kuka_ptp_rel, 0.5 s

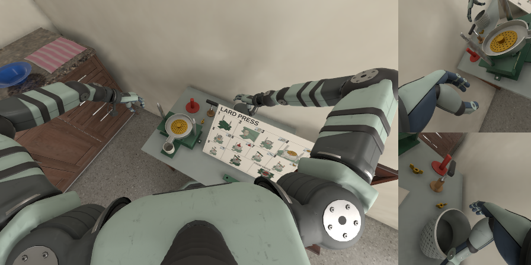R joints 111 47 18 92 -2 0 -68, 540 -321 103, 0 1 -100, 91 41 1, 81, tips 13 -28 91, 18 106 93, 4 107 94, -10 107 91. L joints 107 46 46 82 21 -24 -97, 572 247 172, 1 1 -100, -56 83 0, 34, tips 12 -16 105, 20 -63 106, 5 -62 105, -8 -34 55. Torso joints 827. Base. Head -8 64. Camera 116 -9 739, 43 -6 -90, -14 -99 0

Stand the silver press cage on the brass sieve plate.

R: PTP_REL {A1 -5.89, A2 -1.36, A3 1.01, A4 -3.58, A5 -3.26, A6 0.72, A7 -0.06}
R: SET_thumb({thumb_x 0.0, thumb_y 2.7, thumb_z 2.9})
R: SET_index({index_x -0.1, index_y -8.0, index_z 5.7})
R: SET_middle({middle_x 0.0, middle_y -7.2, middle_z 5.8})
R: SET_ring({ring_x 0.1, ring_y -6.3, ring_z 4.6})
L: PTP_REL {A1 0.06, A2 0.08, A3 -0.01, A4 0.14, A5 0.02, A6 0.07, A7 -0.01}
